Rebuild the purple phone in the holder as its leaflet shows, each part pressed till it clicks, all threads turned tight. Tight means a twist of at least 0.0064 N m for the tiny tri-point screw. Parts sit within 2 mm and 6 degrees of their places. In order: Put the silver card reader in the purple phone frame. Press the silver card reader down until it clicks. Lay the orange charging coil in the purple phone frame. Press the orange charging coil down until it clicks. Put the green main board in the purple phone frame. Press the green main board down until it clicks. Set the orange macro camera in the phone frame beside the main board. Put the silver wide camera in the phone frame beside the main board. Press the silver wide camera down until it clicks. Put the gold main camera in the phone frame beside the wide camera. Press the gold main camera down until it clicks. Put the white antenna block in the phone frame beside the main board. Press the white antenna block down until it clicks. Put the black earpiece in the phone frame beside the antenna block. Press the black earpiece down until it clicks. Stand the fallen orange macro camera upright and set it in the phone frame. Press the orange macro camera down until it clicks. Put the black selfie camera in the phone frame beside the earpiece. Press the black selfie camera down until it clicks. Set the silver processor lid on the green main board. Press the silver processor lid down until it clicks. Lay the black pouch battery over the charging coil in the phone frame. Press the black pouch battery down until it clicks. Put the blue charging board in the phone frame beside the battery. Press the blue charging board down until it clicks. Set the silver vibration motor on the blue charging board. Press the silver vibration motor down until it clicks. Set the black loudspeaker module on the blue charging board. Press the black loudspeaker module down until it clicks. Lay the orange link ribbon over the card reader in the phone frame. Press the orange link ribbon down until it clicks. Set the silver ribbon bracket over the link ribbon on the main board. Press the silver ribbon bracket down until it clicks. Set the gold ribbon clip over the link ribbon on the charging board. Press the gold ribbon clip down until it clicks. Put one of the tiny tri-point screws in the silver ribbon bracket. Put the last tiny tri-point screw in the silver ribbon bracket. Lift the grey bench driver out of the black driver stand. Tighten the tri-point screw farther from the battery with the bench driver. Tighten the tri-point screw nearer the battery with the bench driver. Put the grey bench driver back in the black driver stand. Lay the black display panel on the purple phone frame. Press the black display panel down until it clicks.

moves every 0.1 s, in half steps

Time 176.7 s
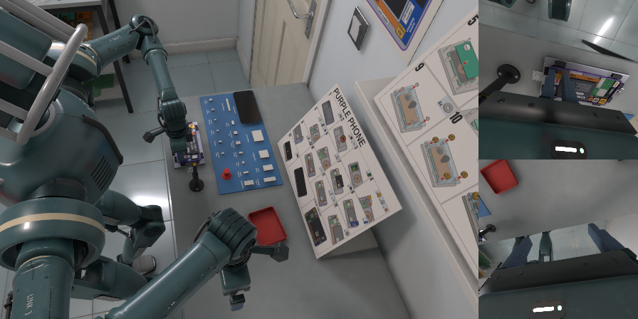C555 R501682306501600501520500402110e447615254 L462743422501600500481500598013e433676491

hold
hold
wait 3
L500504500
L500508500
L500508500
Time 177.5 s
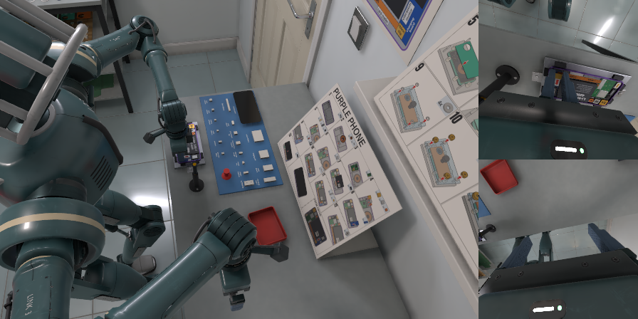C555 R501682306501600501520500402110e447615254 L462745422501600500481500598013e433676491

L500504500502500500500
hold
L500500500500500500505
hold
hold
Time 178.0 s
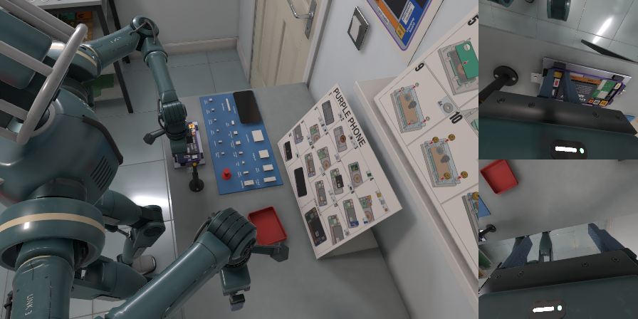C555 R501682306501600501520500402110e447615254 L462745423501600501481499598018e433677491

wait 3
L500496498
L500492498500504500500
L500492496500528500500
L496496496500554500500
L494500499500566500500
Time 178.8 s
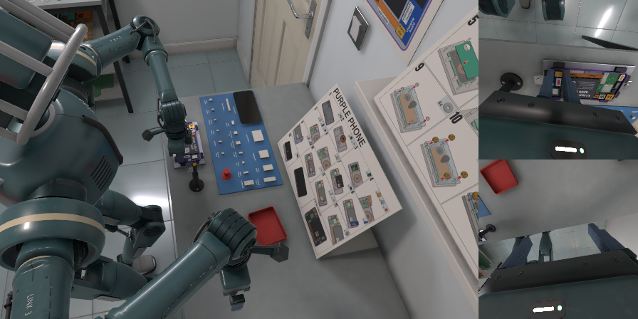C555 R501682306501600501520500402110e447615254 L461744422501600501502499600018e434676490

L494500499500568500500
L494500499500570502500
L496500498500570502500e506486501
L496500498500568500500
L496500498500568500500
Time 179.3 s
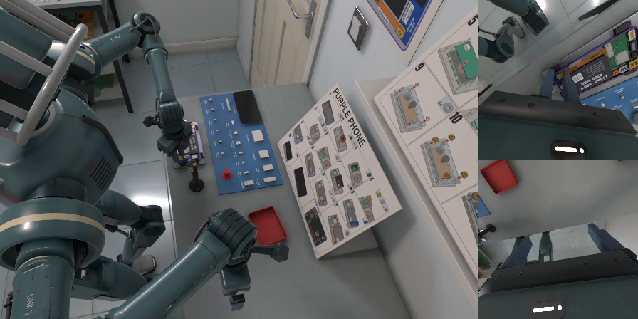C555 R501682306501600501520500402110e447615254 L460744422501600501557499582018e435673491

L494500499500568500500
L494500497500568500500e506488499
L494500499500568502500
L496500498500564502500
L498500498500540500500
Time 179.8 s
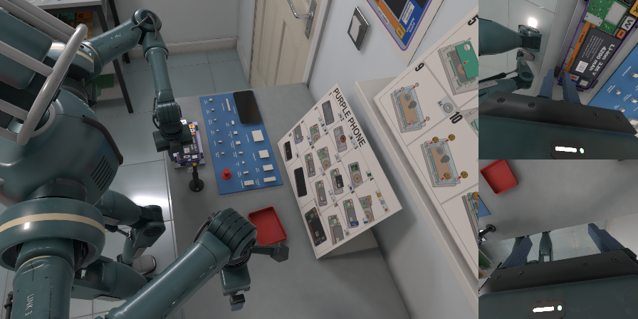C555 R501682306501600501520500402110e447615254 L458744421501600501597499526018e436670490

L500500500
L500504500
L500510500
L500514500
L500516500
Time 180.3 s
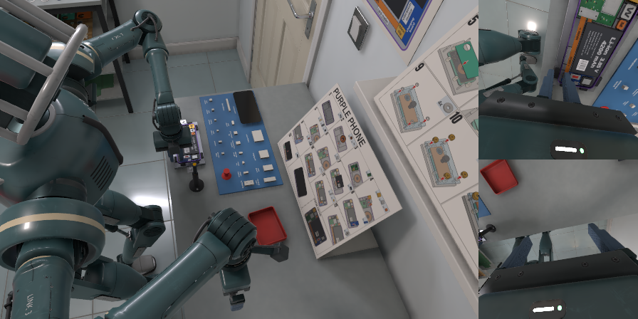C555 R501682306501600501520500402110e447615254 L458746421501600501598498519018e436671490

L500522500500500500503
L498528500500500502503
L500530502
hold
L500528502
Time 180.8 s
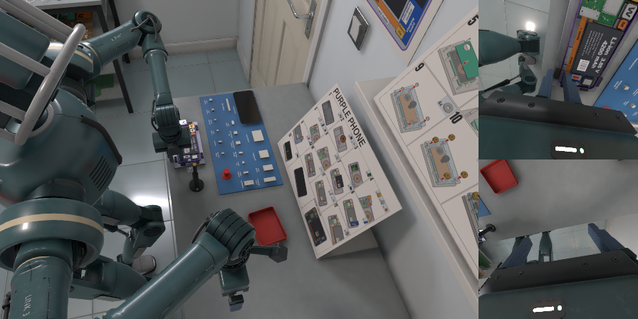C555 R500682306501600501520500402110e447615254 L458746421503600502598497519021e436672490

hold
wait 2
L500518502
L502508502e502496500
L510486499496494504500e504486500
L521466494496484504479e510480497
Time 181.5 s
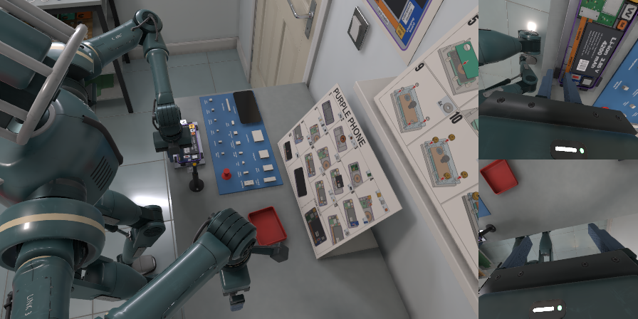C555 R501682306501600501520500402110e447615254 L459745421501600501598499521021e437670490

L543460485497468506500
L566466479497452508500
L584478475495442509500
L591490470491434509500
L593498470491432509500
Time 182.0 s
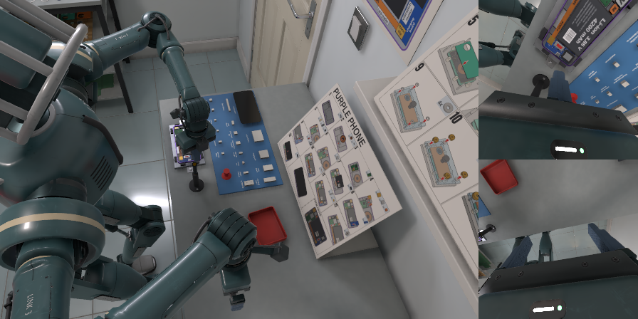C555 R501682306501600501520500402110e447615254 L477737415494600494578508563000e446669484

L595500470491432507500
L595502470488432505500
L595502470488432503520e534508462
L593504470488432501500
L593506470488432501500
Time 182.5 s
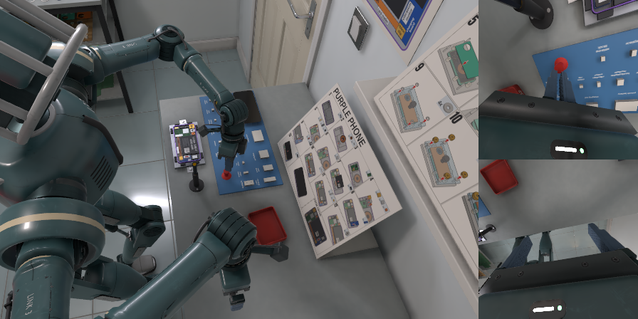C555 R501682306501600501520500402110e447615254 L504737406497598480523521595011e456672473

L586514473490438501500
L574520478492448499500
L549524487494466497500
L525522493496482496500
L510516497498492498500
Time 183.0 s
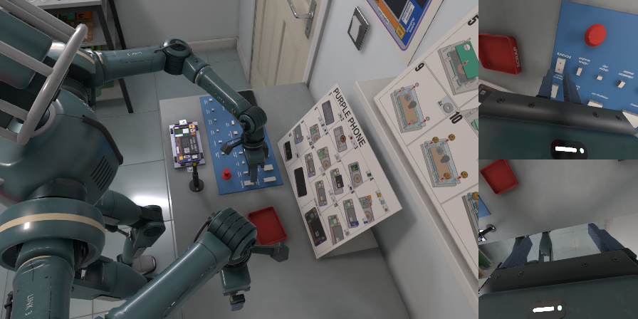C555 R501682306501600501520500402110e447615254 L520742401506596472483528594020e460677464

L504510500
hold
hold
hold
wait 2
L500504500500500498495
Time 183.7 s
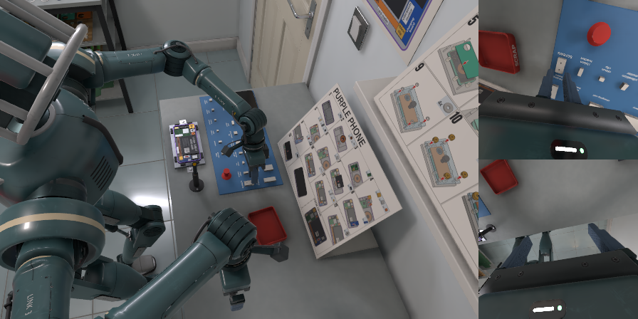C555 R501682306501600501520500402110e447615254 L521743401507596472482529594020e460677464

L498508500
L498510500498500498500
L498510500
L498510500
L500510500
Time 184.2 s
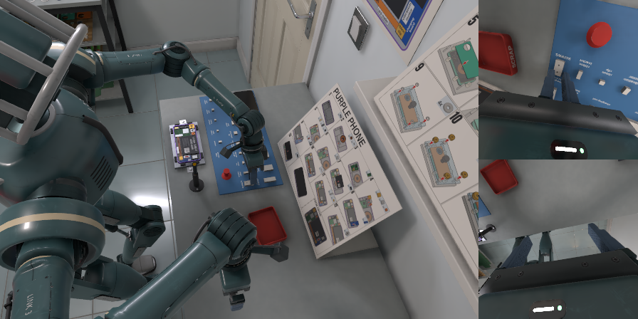C555 R501682306501600501520500402110e447615254 L520746401508595471482530594015e460679465

L500508500500498498500
L500506498
L500504498500500500500
hold
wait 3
L498504502
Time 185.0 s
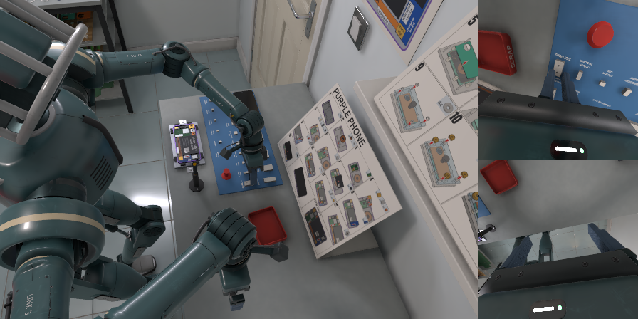C555 R500682306501600501520500402110e447615254 L520746401509595471482530594015e459679465

L499502506
L497502510
L497502512
L499500506
L502500498
